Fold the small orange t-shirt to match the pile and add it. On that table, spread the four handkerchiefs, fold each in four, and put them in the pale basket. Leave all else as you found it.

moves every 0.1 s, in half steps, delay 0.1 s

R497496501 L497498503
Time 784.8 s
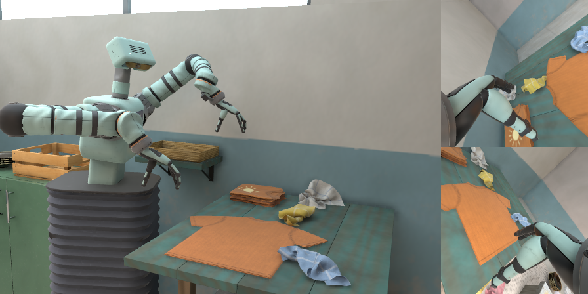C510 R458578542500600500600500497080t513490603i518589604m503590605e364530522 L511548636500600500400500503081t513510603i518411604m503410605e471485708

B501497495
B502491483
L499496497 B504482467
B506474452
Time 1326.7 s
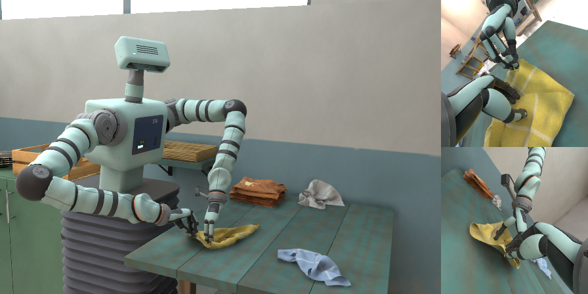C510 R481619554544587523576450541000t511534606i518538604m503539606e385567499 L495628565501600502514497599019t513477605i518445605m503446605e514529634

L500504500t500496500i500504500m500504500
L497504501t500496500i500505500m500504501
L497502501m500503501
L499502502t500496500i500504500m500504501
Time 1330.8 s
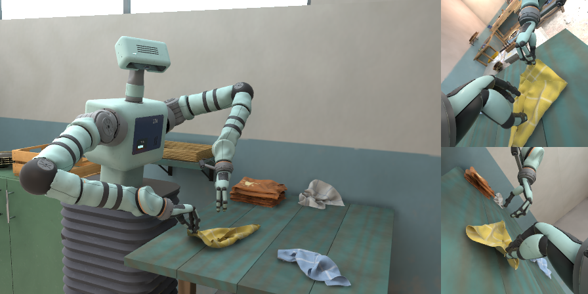C510 R482614554538590520580457542000t511534606i518538604m503539606e391559496 L505604586500600499493501600040t511487603i521433607m502436606e521510663

R509466504496500509500 L533472547m501499500
R509462505496500511500 L535474548i499500500
R509460505494500510500 L535476548t501499500i499500500
R514456508495500509500 L536478546498500499500i499501499m501501499
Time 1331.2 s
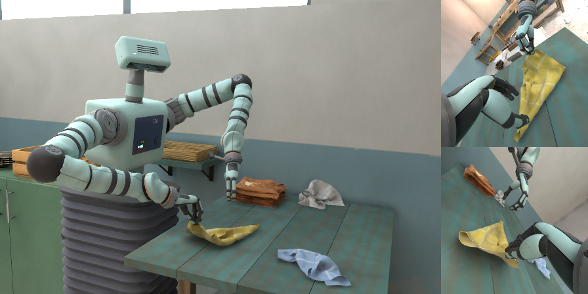C510 R484607555531594517583465544000t511534606i518538604m503538605e398550493 L513599596500600499493501600042t511488604i519434606m503434606e519502672

R518452509495500507500e537456493 L538480547t501499500
R519446512495502507500e538458496 L541480548496500499500
R523440513496502509500 L542480546
R526436516496502509500 L542482546496500499500
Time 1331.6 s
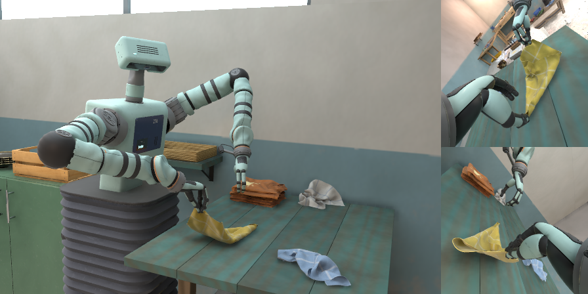C510 R488597556526596513585471544000t512535606i518538604m503538605e406541492 L522595606500600496493504600040t512487604i518435605m504435605e516497681

R528432517495502507500 L541482544496500500500
R528432517495502507500 L536486540496500500500
R528430515497502507500 L533488536496500499500
R528432515497502507500 L528488532496500499500
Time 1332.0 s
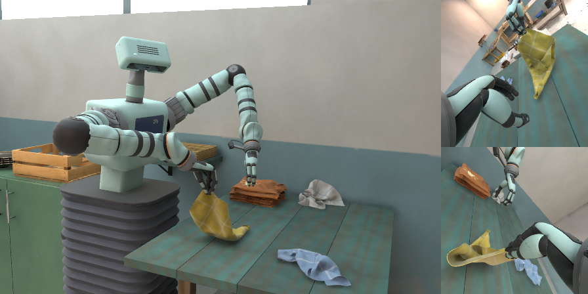C510 R494582559520598510587478543000t512535605i518539604m503538605e415533493 L531592615500600493493507599040t512487604i518435605m504435605e514495687

R526434515495502507500 L522490526496500499500
R523436513497502503500 L515494521496500500500
R522438511500504500500 L512494518496500500500e502510518
R523438511500506500500 L513494516496500499500e503512520
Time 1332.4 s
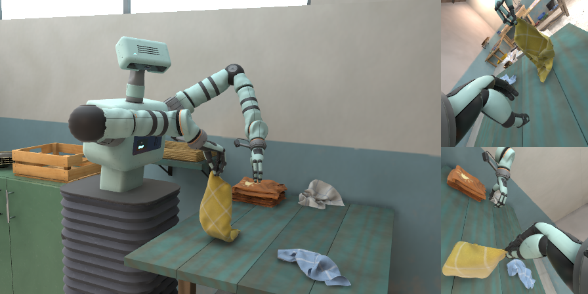C510 R500568562516598507589482542000t512535605i518539604m503538605e422526495 L536590620500599489493511599040t512487604i518435605m504435605e513495692

R523438511 L511494515496500499500
R522438511500504500500 L509494514496500500500
R522438511501506498500 L508496514496500500500
R522438511501506498500 L506496511496500499500
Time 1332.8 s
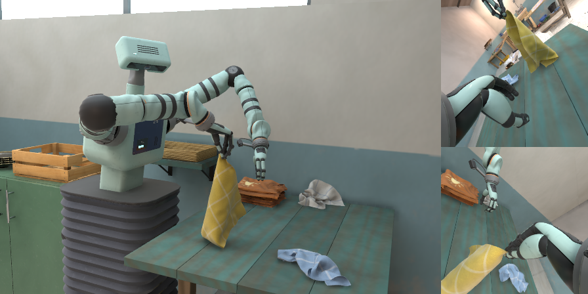C510 R506555564516599507591483539000t512535605i518539604m503538605e428520498 L539589623501599486493514599040t512487604i518435605m504435605e513497696

R522438511500504500500 L505496508496500499500
R518446509500504500500 L502496505496500500500
R513458505 Le503514514
R507474503 L497496501498500499500
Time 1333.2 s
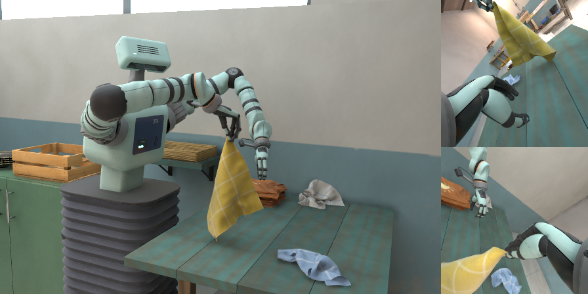C510 R511543566516599506592483536000t512535605i518539604m503538605e433514501 L540589624501599483493517598040t512487604i518435605m504435605e513499699

R501488503 L497496501
hold
hold
hold
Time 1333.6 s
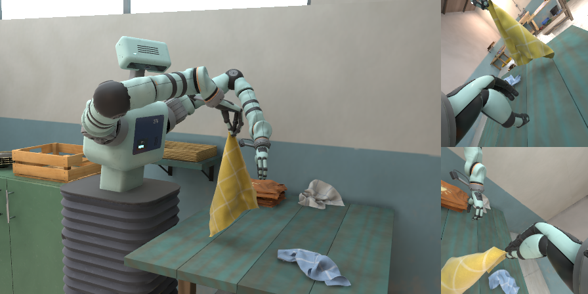C510 R512541566516598507592483536000t512535605i518539604m503538605e433514502 L540589625501598483493517598040t512487604i518435605m504435605e513500700

hold
hold
R496498499 L496498499
R497498497
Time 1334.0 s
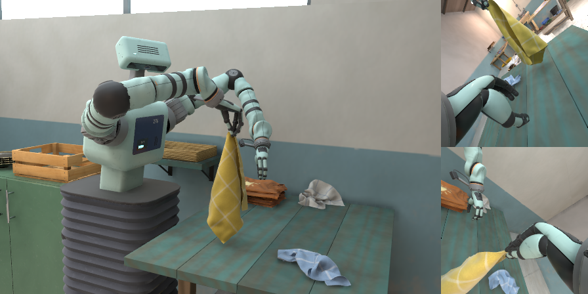C510 R512541566516598507592482536000t512535605i518539604m503538605e433514501 L540589625501598483493517598040t512487604i518435605m504435605e513500700

hold
hold
hold
hold
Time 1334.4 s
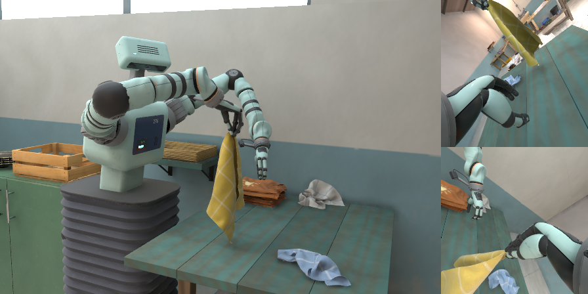C510 R512541566516598507592482536000t512535605i518539604m503538605e433514501 L540589624501598483493517598040t512487604i518435605m504435605e513500700

hold
hold
hold
hold
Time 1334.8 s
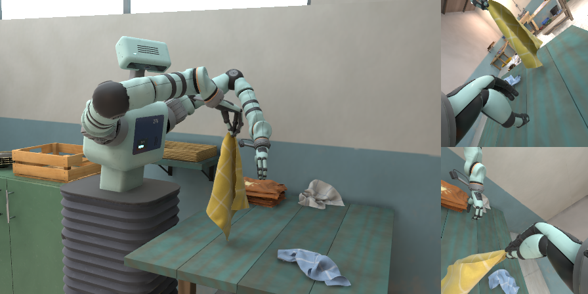C510 R512541566516598507592482536000t512535605i518539604m503538605e433514501 L540589624501598483493517598040t512487604i518435605m504435605e513500700

hold
hold
hold
hold
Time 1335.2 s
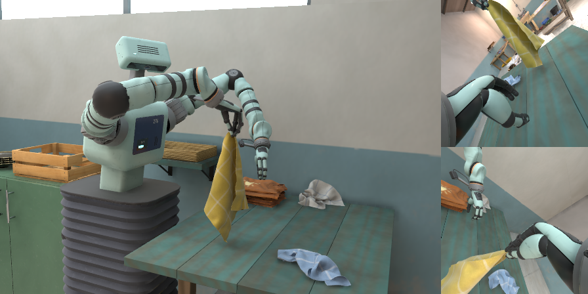C510 R512541566516598507592482536000t512535605i518539604m503538605e433514501 L540589624501598483493517598040t512487604i518435605m504435605e513500700

hold
hold
hold
hold
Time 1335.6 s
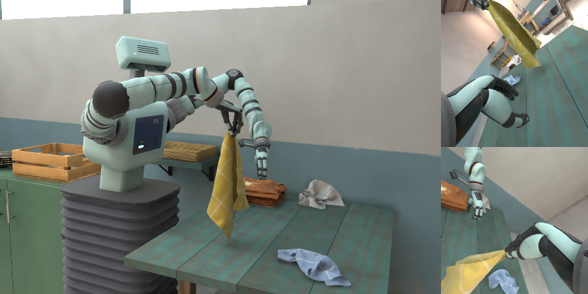C510 R512541566516598507592482536000t512535605i518539604m503538605e433514501 L540589624501598483493517598040t512487604i518435605m504435605e513500700

hold
hold
hold
hold
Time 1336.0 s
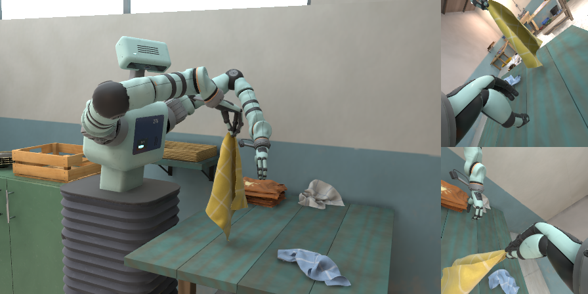C510 R512541566516598507592482536000t512535605i518539604m503538605e433514501 L540589624501598483493517598040t512487604i518435605m504435605e513500700

hold
hold
hold
hold
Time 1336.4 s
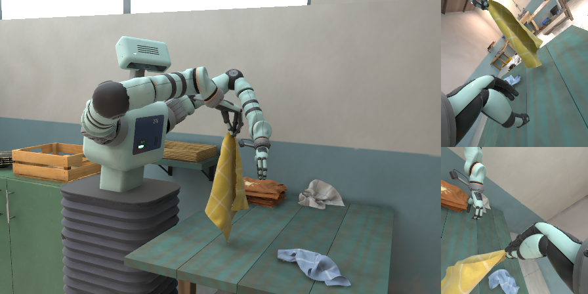C510 R512541566516598507592482536000t512535605i518539604m503538605e433514501 L540589624501598483493517598040t512487604i518435605m504435605e513500700

hold
hold
hold
hold
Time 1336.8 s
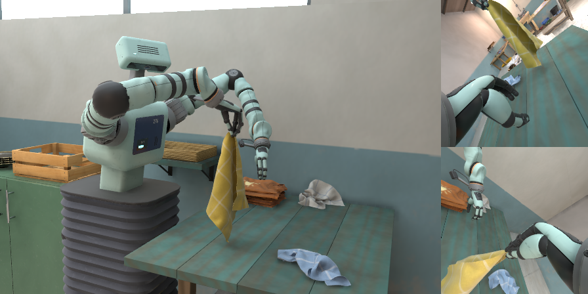C510 R512541566516598507592482536000t512535605i518539604m503538605e433514501 L540589624501598483493517598040t512487604i518435605m504435605e513500700

hold
hold
hold
hold
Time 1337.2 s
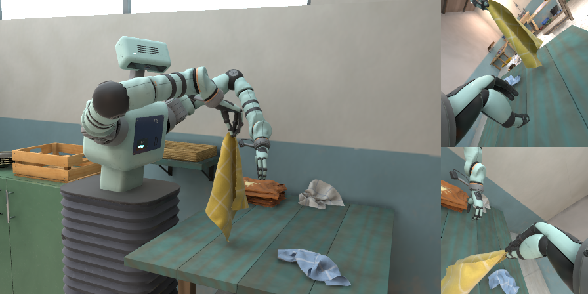C510 R512541566516598507592482536000t512535605i518539604m503538605e433514501 L540589624501598483493517598040t512487604i518435605m504435605e513500700

hold
hold
hold
hold
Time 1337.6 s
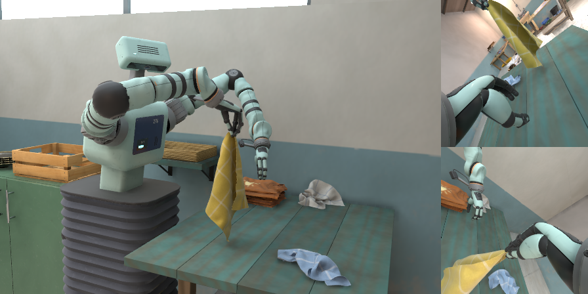C510 R512541566516598507592482536000t512535605i518539604m503538605e433514501 L540589624501598483493517598040t512487604i518435605m504435605e513500700

hold
hold
hold
hold
hold
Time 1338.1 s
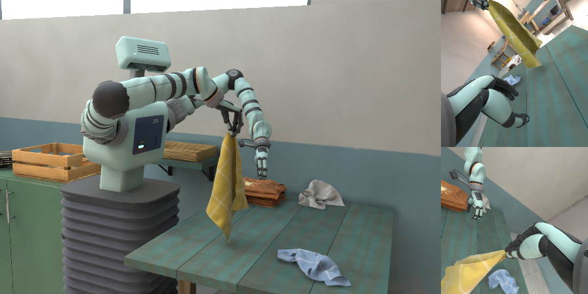C510 R512541566516598507592482536000t512535605i518539604m503538605e433514501 L540589624501598483493517598040t512487604i518435605m504435605e513500700

hold
hold
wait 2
L495490496499496504500
L488482491495490509500
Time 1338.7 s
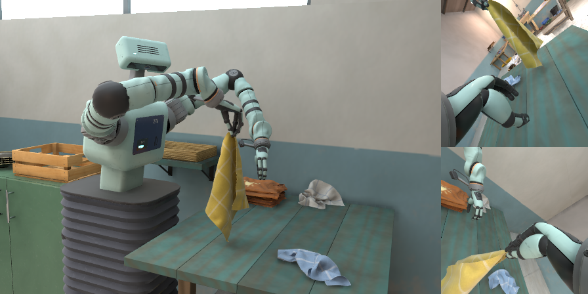C510 R512541566516598507592482536000t512535605i518539604m503538605e433514501 L540589624501598482493518598040t512487604i518435605m504435605e513499700

L484476487492484514500
L479474483491480518500
L478472479490480520500
L476474478490480520500
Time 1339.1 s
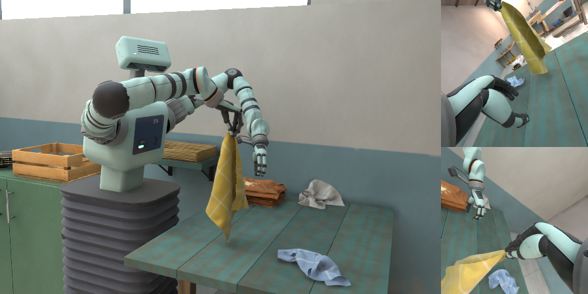C510 R512541566516598507592482536000t512535605i518539604m503538605e433514501 L536584620492597476478522595040t512487604i518435605m504435605e512499702

L476476478488478519500
L476480478488478519500
L477484476489478522500
L478486474489480522500
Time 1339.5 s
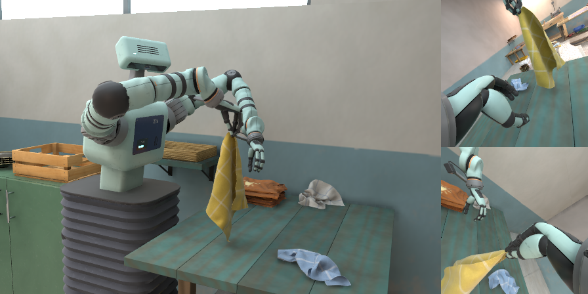C510 R512541566516598507592482536000t512535605i518539604m503538605e433514501 L531580615482593466459524588040t512487604i518435605m504435605e512503706

L476490473488480519500
L476492473488480519500
L479494477489482522500
L478498474488488525500
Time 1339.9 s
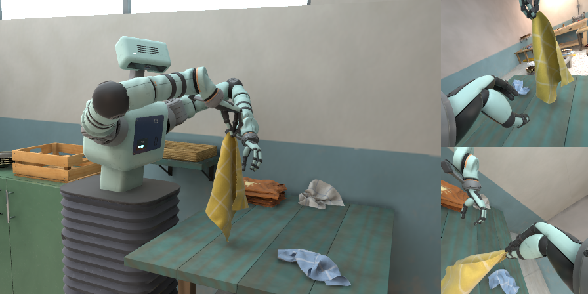C510 R512541566516598507592482536000t512535605i518539604m503538605e433514501 L526578608474586456442522578040t512487604i518435605m504435605e515514711

L476500469485490526500
L476502467487490527500
L476502469488490525500
L476502469488490525500
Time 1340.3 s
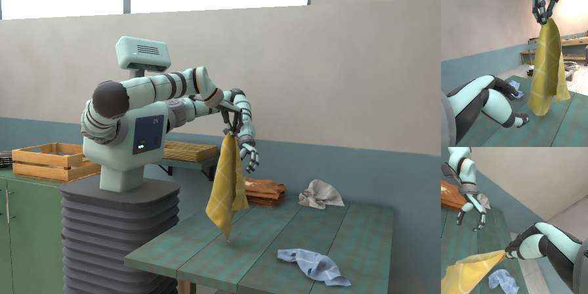C510 R512541566516598507592482536000t512535605i518539604m503538605e433514501 L521578601461575446432516571040t512487604i518435605m504435605e518525710

L474504466487490527500
L473506464485490526500
L475508465486490525500
L477510465488490525500
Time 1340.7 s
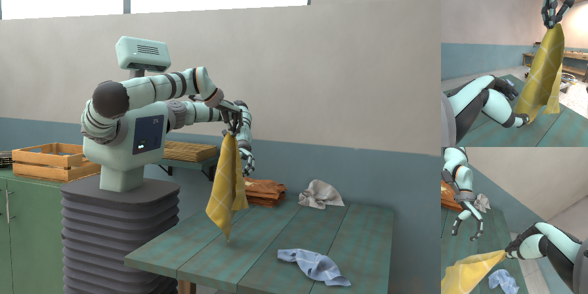C510 R512541566516598507592482536000t512535605i518539604m503538605e433514501 L515580593452560437424507565040t512487604i518435605m504435605e520540707

L479510472489492522500
L484508481492494514500
L491502490495496507500
hold
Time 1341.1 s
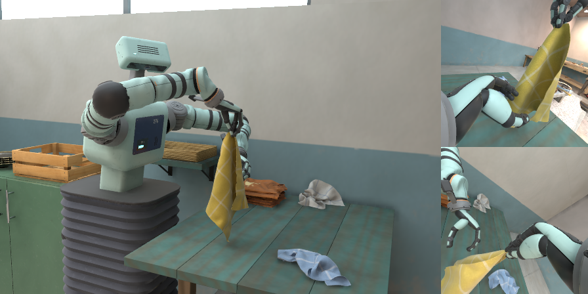C510 R512541566516598507592482536000t512535605i518539604m503538605e433514501 L512582587448549430420500560040t512487604i518435605m504435605e520551704

hold
L491498496
L486500492
L481504488
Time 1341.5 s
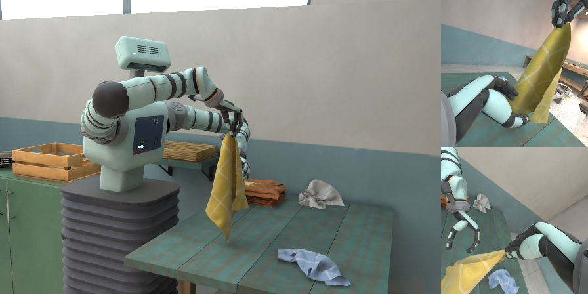C510 R512541566516598507592482536000t512535605i518539604m503538605e433514501 L511582586448549430420500560040t512487604i518435605m504435605e520553704

L476504484
L477504482
L479506483
L481508484
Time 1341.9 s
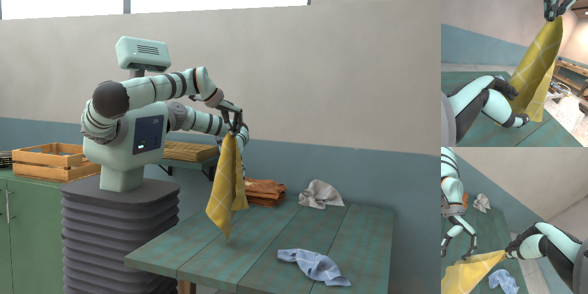C510 R512541566516598507592482536000t512535605i518539604m503538605e433514501 L506583583448549430420500560040t512487604i518435605m504435605e520558700

L483506483
L483506483
L483508483e502514477
L485508483
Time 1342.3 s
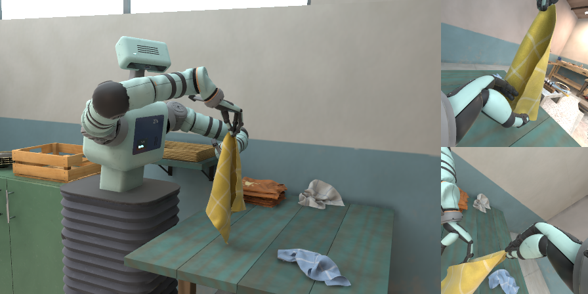C510 R512541566516598507592482536000t512535605i518539604m503538605e433514501 L503585578448549430420501560040t512487604i518435605m504435605e520563695

L487508484
L490508487
L492506493
hold
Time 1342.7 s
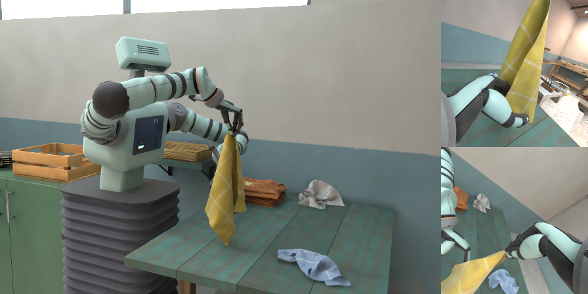C510 R512541566516598507592482536000t512535605i518539604m503538605e433514501 L501588575448549430420500560040t512487604i518435605m504435605e520566692

hold
hold
hold
hold
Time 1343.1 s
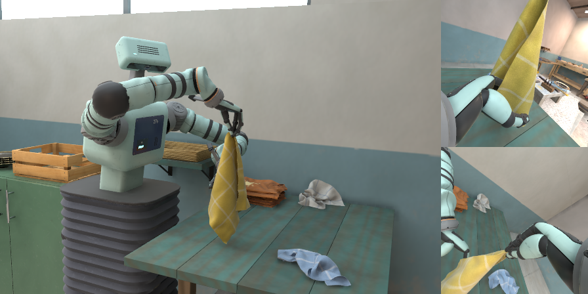C510 R512541566516598507592482536000t512535605i518539604m503538605e433514501 L500588575448549430420501560040t512487604i518435605m504435605e520566692

Lt500495500i500505500m500504500
hold
Lm500504500
Lt500496500i500504500m500504500
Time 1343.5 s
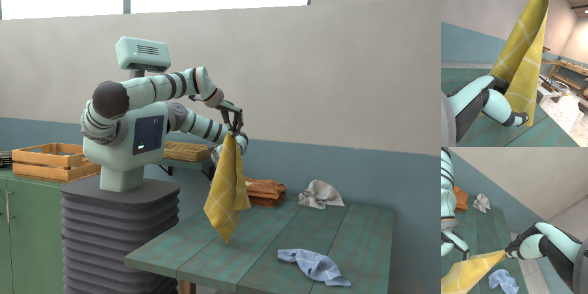C510 R512541566516598507592482536000t512535605i518539604m503538605e433514501 L500588575448549430420501560032t512483604i518439605m504438605e520566692

Li500504500m500504500
Lt500497500m500504500
Lt500497500i500504500m500504500
Lt500496500m500504500
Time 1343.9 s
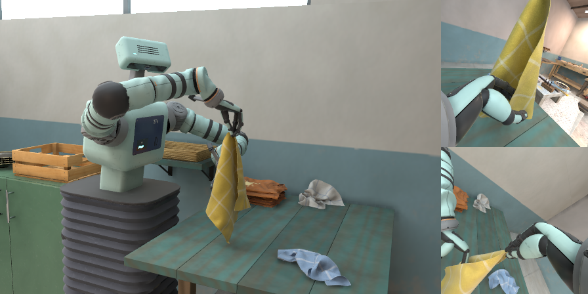C510 R512541566516598507592482536000t512535605i518539604m503538605e433514501 L500588575448549430420501560024t513480604i518443605m504443605e520566692

Li500504500m500504500
Lt500496500i500504500m500504500
Lt500496500i500504500m500504500
Lt500496500i500504500m500504500
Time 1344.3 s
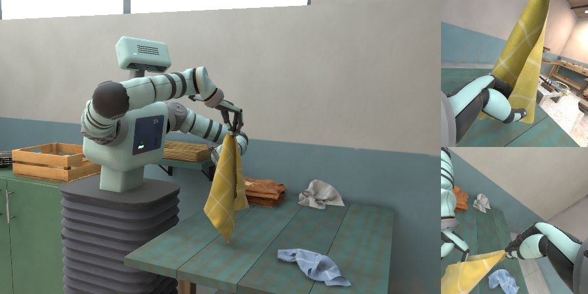C510 R512541566516598507592482536000t512535605i518539604m503538605e433514501 L500588575448549430420501560015t513476604i518448605m504448605e520566692

Lt500496500i500504500m500504500
Lt500496500i500504500m500504500
Lt500496500i500504500m500504500
Lt500496500i500504500m500504500
